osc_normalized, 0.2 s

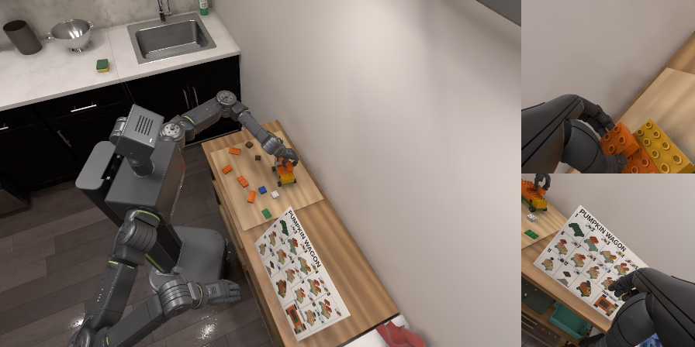R 360 -339 1152, 0 0 -100, 91 42 0, 81, tips 13 -10 103, 18 89 104, 3 90 105, -11 90 102, -24 88 86. L 567 315 939, 2 1 -100, -93 -36 -2, 26, tips 13 -19 104, 20 -58 105, 5 -58 105, -9 -35 47, -18 -35 43. Base. Camera 480 -497 2068, -4 55 -83, 99 10 2

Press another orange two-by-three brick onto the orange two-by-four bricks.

[0.000, 0.000, 0.000, 0.000, 0.000, 0.000, -1.00, 0.000, 0.000, 0.000, 0.000, 0.000, 0.000, 0.000, 0.000, 0.000, 0.000, 0.000, 0.000, 0.000, 0.000, 0.000, -0.006, 0.004, -0.056, 0.000, 0.000, 0.000, 0.70, 0.000, 0.000, 0.000, 0.000, 0.000, 0.000, 0.000, 0.000, 0.000, 0.000, 0.000, 0.000, 0.000, 0.000, 0.000, 0.000, 0.000, 0.000]
